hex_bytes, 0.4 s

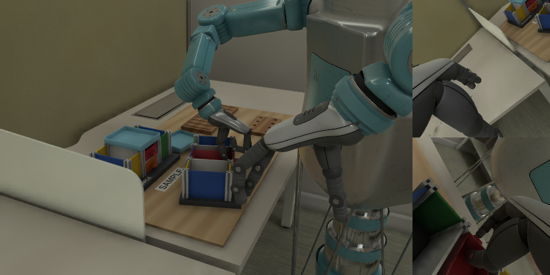R 83 449 879, 4 98 -19, 99 -6 -9, 14, tips 15 26 124, 16 67 125, 6 44 67. L 108 257 396, 0 100 0, 92 0 -40, 96, tips 15 12 123, 21 -106 124, 4 -106 125. Base. Camera 1278, 1 40 92, 100 -2 0

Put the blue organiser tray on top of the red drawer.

7C880E6D4800800800D7A8008008007F4808800801805812800800800800800800000800800800800800800800800800800800800
